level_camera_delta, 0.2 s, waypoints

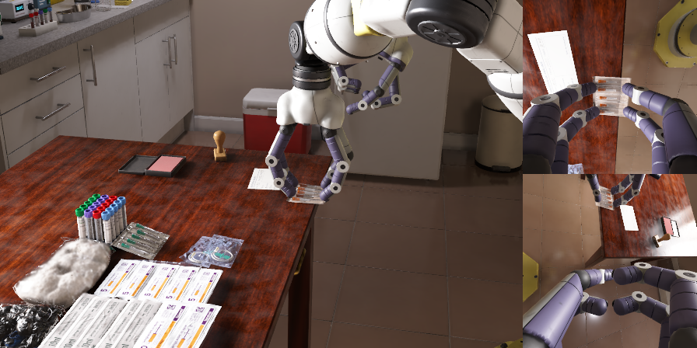R 241 541 1750, -49 79 -37, -87 -41 28, 0, tips 0 0 234, 29 18 173, -29 18 173, -29 -18 173. L 106 636 1444, -1 100 -1, 98 1 -22, 53, tips 29 38 232, 29 -41 234, -29 -35 232, -29 44 235. Camera 660, 0 39 92, 100 0 0

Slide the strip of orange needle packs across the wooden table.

R500500500500500500500t500500500i500500500m500500500r500500500 L514500531501500499485t500500501i500507498m500502500r500490498
